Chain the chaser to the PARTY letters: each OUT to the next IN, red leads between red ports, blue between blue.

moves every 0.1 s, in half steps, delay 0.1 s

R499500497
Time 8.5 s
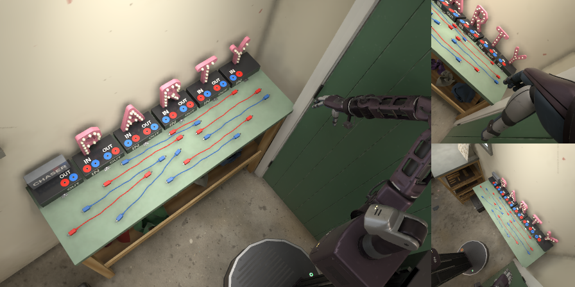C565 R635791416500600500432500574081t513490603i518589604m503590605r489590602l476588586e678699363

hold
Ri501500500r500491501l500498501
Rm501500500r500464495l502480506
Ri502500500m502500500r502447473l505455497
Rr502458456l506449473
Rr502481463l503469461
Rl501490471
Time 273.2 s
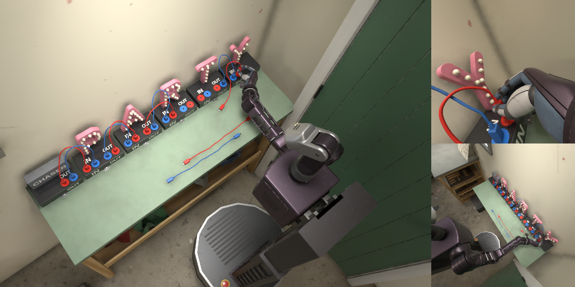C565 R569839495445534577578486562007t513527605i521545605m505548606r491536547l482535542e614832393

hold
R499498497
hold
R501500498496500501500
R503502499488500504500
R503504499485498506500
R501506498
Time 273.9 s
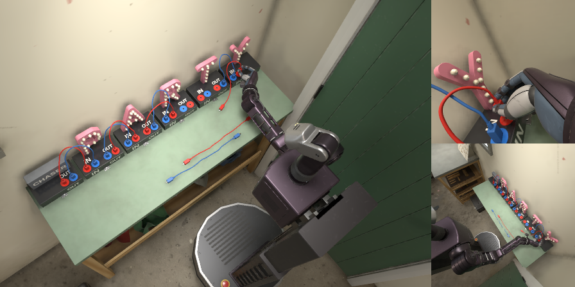C565 R569839495445536575578490562007t513527605i521545605m505548606r491536547l482535542e614831394

R501510498497500501500
R499512497
R498516499500496500500
R498520499500490500500t501517494
R500526500498484499500t501519493m500490495
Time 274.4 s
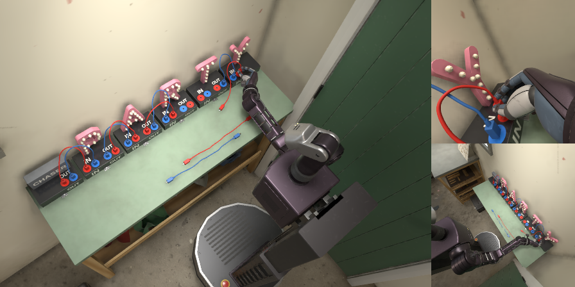C565 R569841495443537573577493564007t513527605i521546606m505549606r491536547l482535542e615831394

R498532499498482499500t501521492i497491496m499489495
R498532499498486499500t501521492i497489496
R496526501496492499500
hold
hold
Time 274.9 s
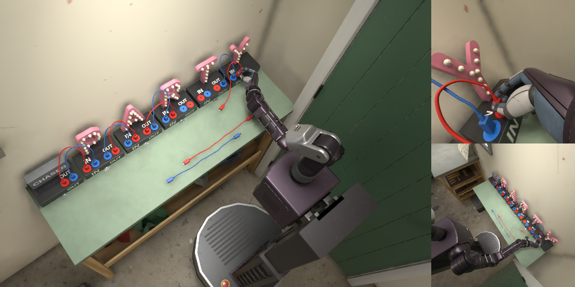C565 R569844495436536567570492571007t516529605i522547606m504549606r491536547l482535542e619831395

hold
R496508499498500499500t499510497i497494498m500494497
R499500497500500500500t499500500i499500500m500499500
R499498497t500498500i500502500m500502500
R502498494t500496500i501504500m500504500
R515490480t499493499i501511499m500508499r500500501l500500501e528502490
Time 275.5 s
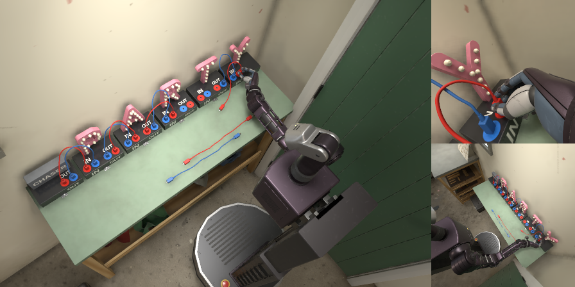C565 R569843495435536567570492571011t516527605i522549606m504551607r491536547l482535542e620831394

R531480462t498494500i499510499m500506499r500498505l500498504e549502478
R546472444t498498500i498505499m501503499r500499504l500499503e568504461
R557468430t498500500i498500500m501500500r500498504l501498505e574502448
R560468421r500499504e577498439
R560468421t499501500i499498500m500499500r500500504l500499503e576492436
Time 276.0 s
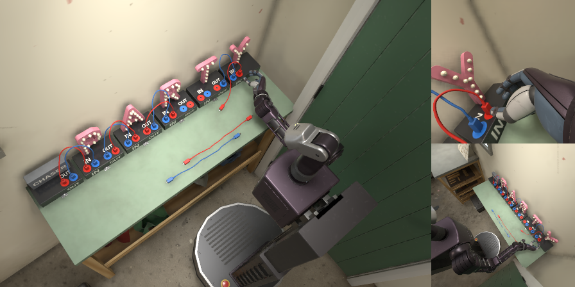C565 R579838484436537567570493571023t514522605i521558605m505557606r492534552l482533547e635832384

R554470425e567488438
R544476437l500500501e555488447
R525486462r500500501
R509494484
hold
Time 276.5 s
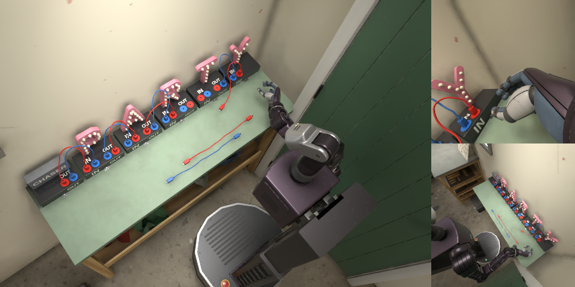C565 R590833469435536567570493571021t513522605i520556605m505556606r492534555l482533550e646830374

hold
hold
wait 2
R497502501
hold
hold
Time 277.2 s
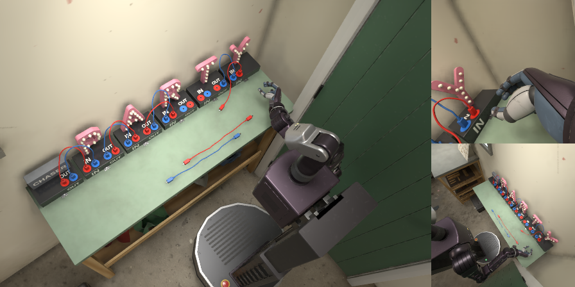C565 R590833469436536567570492571021t513522605i520556605m505556606r492534555l482533550e646830374

hold
B500501500
B500510500
B500525500
B500539500
B500547500
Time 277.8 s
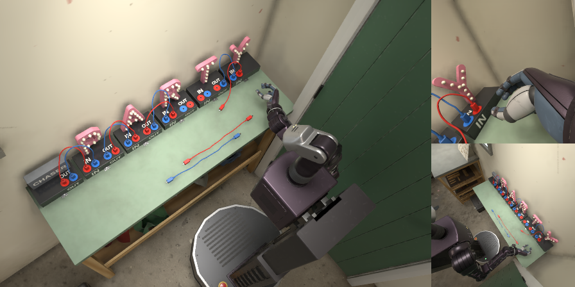C565 R584833464435536567570493571021t513522605i520556605m505556606r492534555l482533550e639830368

B500544500
B500533500
B500515500
hold
hold
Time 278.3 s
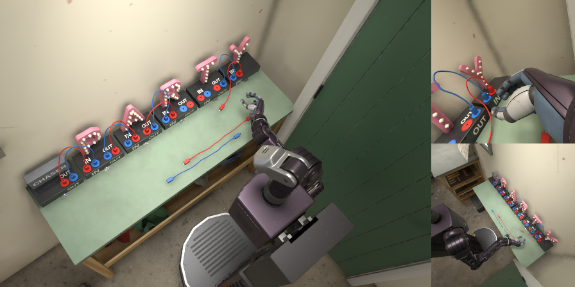C565 R571833455436536567570492571021t513522605i520556605m505556606r492534555l482533550e628830360

hold
hold
hold
hold
hold
